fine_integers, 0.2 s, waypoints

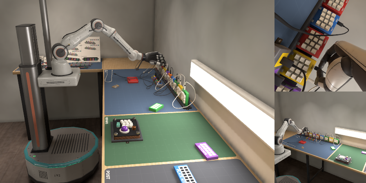R 931 103 129, 76 -62 -20, 63 77 -3, 0, tips 23 53 156, 27 78 156, 9 65 89, -14 61 79, -31 60 72. Base. Camera 419 -1955 659, 12 93 -35, 99 -12 1
93142,10270,12929,5841,17074,-5179,0,2314,5322,15640,2660,7762,15613,907,6451,8859,-1414,6127,7878,-3140,5991,7192,0,0,0

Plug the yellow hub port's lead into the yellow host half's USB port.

93032,10110,12192,6182,17028,-5558,0,3008,8428,13432,3182,5077,13758,907,6449,8869,-1445,6150,7906,-3071,5990,7234,1,-13,0
